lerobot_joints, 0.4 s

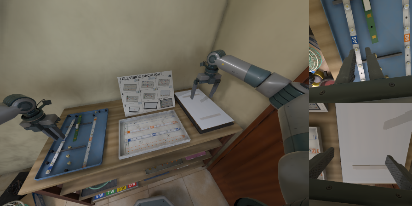R joints 85 52 -75 85 -94 100 -149, 660 -414 174, 0 0 -100, 0 -100 0, 128. L joints 69 73 -74 105 84 -88 33, 527 488 72, 0 -1 -100, 3 -100 1, 25. Torso joints 677. Base. Camera 138 -11 611, 75 -10 -66, -14 -99 0
{"right_j1.pos": 85.1, "right_j2.pos": 52.4, "right_j3.pos": -75.3, "right_j4.pos": 84.6, "right_j5.pos": -94.1, "right_j6.pos": 100.3, "right_j7.pos": -148.6, "right_grip.pos": 100, "left_j1.pos": 69.4, "left_j2.pos": 72.8, "left_j3.pos": -73.6, "left_j4.pos": 105.4, "left_j5.pos": 83.7, "left_j6.pos": -88.0, "left_j7.pos": 33.3, "left_grip.pos": 19, "t1.pos": 677.5, "forward.pos": 0.0, "left.pos": 0.0, "turn_left.pos": 0.0}

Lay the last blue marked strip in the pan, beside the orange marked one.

{"right_j1.pos": 85.1, "right_j2.pos": 52.4, "right_j3.pos": -75.3, "right_j4.pos": 84.6, "right_j5.pos": -94.1, "right_j6.pos": 100.3, "right_j7.pos": -148.6, "right_grip.pos": 100, "left_j1.pos": 67.8, "left_j2.pos": 73.2, "left_j3.pos": -74.0, "left_j4.pos": 103.9, "left_j5.pos": 82.5, "left_j6.pos": -86.2, "left_j7.pos": 33.4, "left_grip.pos": 19, "t1.pos": 677.5, "forward.pos": 0.0, "left.pos": 0.1, "turn_left.pos": 0.0}
